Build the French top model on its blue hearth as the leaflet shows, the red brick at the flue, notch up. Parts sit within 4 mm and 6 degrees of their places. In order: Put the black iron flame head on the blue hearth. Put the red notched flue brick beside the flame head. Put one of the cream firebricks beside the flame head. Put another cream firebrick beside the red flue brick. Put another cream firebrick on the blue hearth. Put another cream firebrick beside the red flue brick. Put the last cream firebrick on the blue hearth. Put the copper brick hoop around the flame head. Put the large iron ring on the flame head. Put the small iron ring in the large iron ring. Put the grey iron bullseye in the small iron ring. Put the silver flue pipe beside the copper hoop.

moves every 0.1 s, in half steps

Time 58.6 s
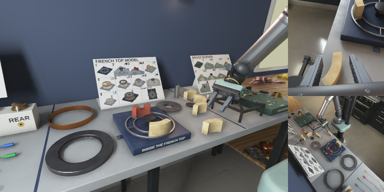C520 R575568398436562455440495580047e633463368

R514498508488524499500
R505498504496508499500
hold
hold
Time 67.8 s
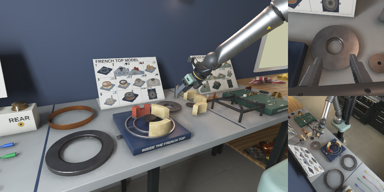C520 R550567448458577548578504562048e630466374

R590506547495530494500e537502514
R588504543495530494500e539502512
R585502538496528495500e535502510
R580500531498526496500e534500506
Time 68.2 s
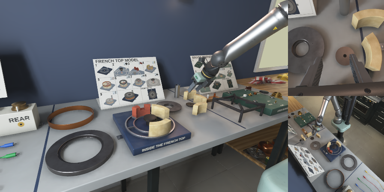C520 R572568459474581553592503540048e639466377

R572498525498524496500e530500503
R563496523498522496500e526502502
R551496519500518497500e522502502
R540496513500512497500e517500501
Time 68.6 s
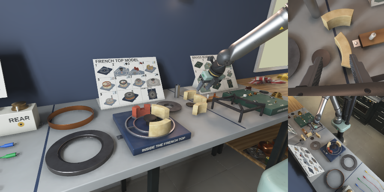C520 R586567464485582556597501524048e645467377

R529498508500508497500e513500500
R516498505501506498500e507500501
Re503500500
R500500500500500500500
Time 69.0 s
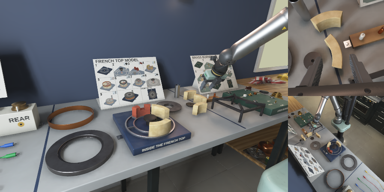C520 R591567465489582556598500520048e647467377

hold
hold
R497524510
R497550520
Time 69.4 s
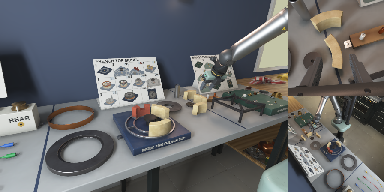C520 R590569466489582556598500520048e646468379

R496568525
R495570519
R497556510
R500538503
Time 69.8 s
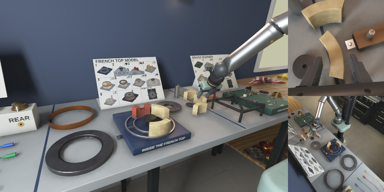C520 R589583471489582556598500520048e643474390

R501518498
hold
R500500500
R502500501500500500465
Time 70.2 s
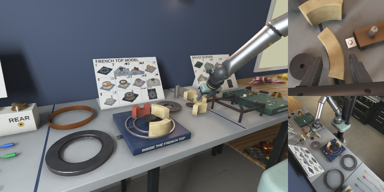C520 R589585470489582556598500520048e642475392

hold
hold
hold
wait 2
R500470500
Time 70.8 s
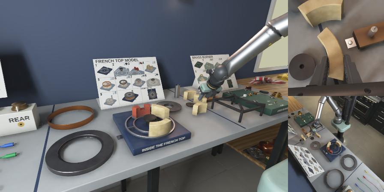C520 R590586471489582556598500520027e643475392

R497436498
R487414485500502500500
R476412469500506500500
R459430445500510500500
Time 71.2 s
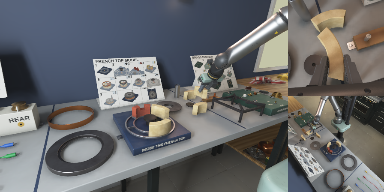C520 R587569467490582556598500518027e644468381

R445454427500514500500
R437472418501516498500
R435480417500516500500e469490471
R435484417500516500500e473496482
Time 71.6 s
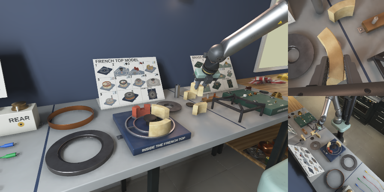C520 R576562452496582557600499508027e637464371

R437486415500518500500e470498487
R435484414502518501500e468500493
R434484416500516500500e466502499
R435486417500516500500e462508503
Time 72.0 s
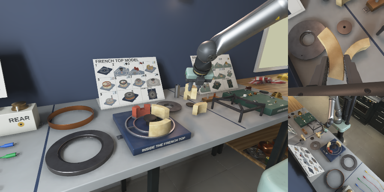C520 R560558431504582557600500493027e630464369

R435484414500516500500e458510508
R437484415500516500500e456514511
R435484417500516500500e449516514
R437486415500516500500e443520511
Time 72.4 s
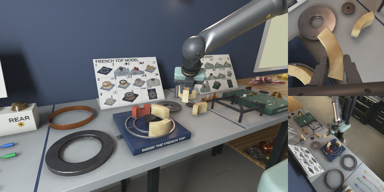C520 R547555414511582556598500482027e620467371

R438490417500516500500
R442516425500514500500
R452546438500512500500
R469572461
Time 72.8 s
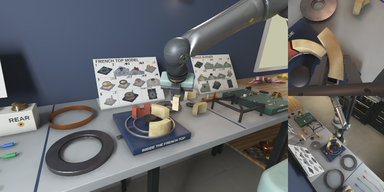C520 R533559395518582554595499469027e604474374

R488582483500502500500
R496568495
R498544499
R501520498
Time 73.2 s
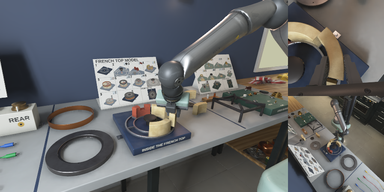C520 R531572392519582554595499468027e596480377

hold
hold
hold
R497500500
R493500502
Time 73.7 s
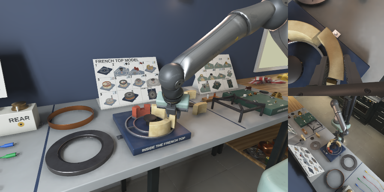C520 R531574392519582554595499468027e596480377

R490500503
R492500501
R492500501
R492502501e492508507
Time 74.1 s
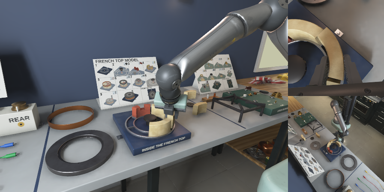C520 R529575393519582554595499468027e595481378

R496506499e494508508
R500508500
R500508500
R500508500
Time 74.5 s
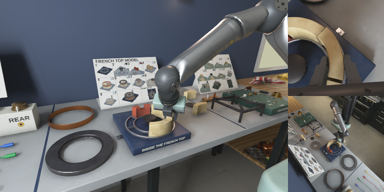C520 R528576393519582554595499468027e594483379

R500508500
R498508499
R498506499
R500502500
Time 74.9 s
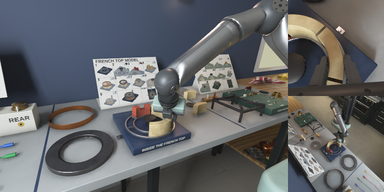C520 R528578393519582554595500468027e592483379

R500502500500500500500
hold
hold
R500500500
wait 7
R500500500500500500512
hold
hold
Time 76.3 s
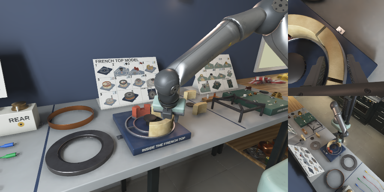C520 R528578393519582554595500468039e592483379

hold
R500494500
R500470500
R504442505500502500500
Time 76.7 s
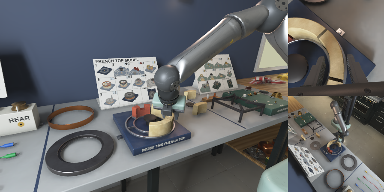C520 R528573393519582554595500468039e594482378

R517424521504506498500
R532428537508512496503
R551458558514520495500
R568490576516526492500
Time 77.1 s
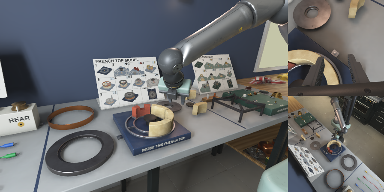C520 R537561403527577558590500457042e601476375

R573508582517530491500e510504520
R573516579519530489503e505512526
R574520578517528488500
R571518575514528488500
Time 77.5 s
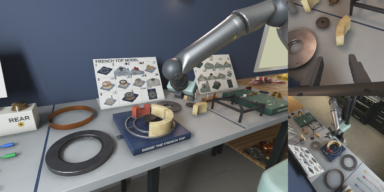C520 R554565421547566558578500438045e603478380

R566516571514526488500
R559514564511522489500
R544510547509518492500
R528506529506512495503
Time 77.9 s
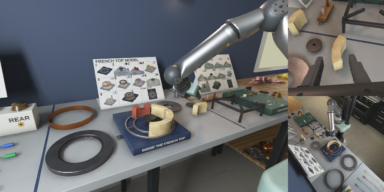C520 R565568433560558555567500426046e602481386

R513504513
hold
hold
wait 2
R515518514
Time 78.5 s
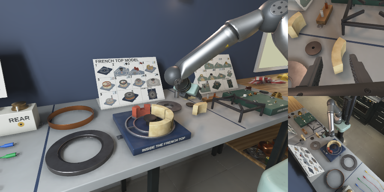C520 R566568434561557555567500425048e602482386

R529538528
R539552535e507518531
R535556533e504522534
R523548523
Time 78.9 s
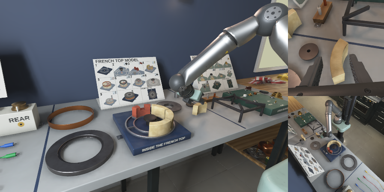C520 R573578441561557554567500425048e603485392

R508536509
R502520501
hold
hold
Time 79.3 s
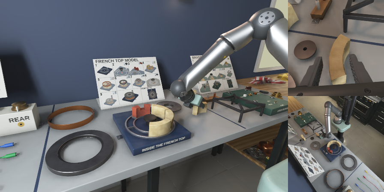C520 R575584442561557554567500425048e602488394

R500498500501500498465
hold
hold
hold
hold
